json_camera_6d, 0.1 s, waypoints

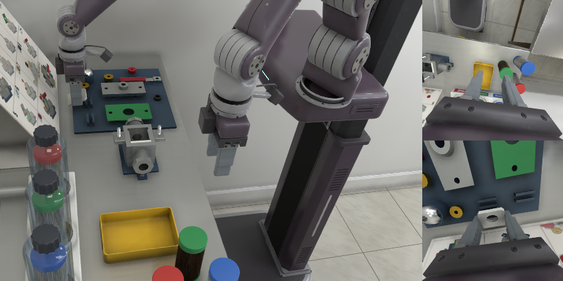R -376 -128 1299, -12 76 64, 26 65 -71, 50. L 14 35 862, -14 75 65, 25 66 -71, 43. Base. Camera 1698, 14 -75 -65
{"right": {"position": [-0.376, -0.128, 1.299], "rotation": [0.957, -0.086, 0.277, 0.265, 0.648, -0.714], "gripper": 0.050}, "left": {"position": [0.014, 0.035, 0.862], "rotation": [0.959, -0.062, 0.277, 0.247, 0.662, -0.707], "gripper": 0.043}, "base": [0.000, 0.000, 0.000]}

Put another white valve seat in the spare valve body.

{"right": {"position": [-0.361, -0.156, 1.274], "rotation": [0.938, -0.033, 0.345, 0.281, 0.653, -0.704], "gripper": 0.037}, "left": {"position": [0.015, 0.035, 0.862], "rotation": [0.958, -0.061, 0.279, 0.248, 0.662, -0.707], "gripper": 0.043}, "base": [0.000, 0.000, 0.001]}
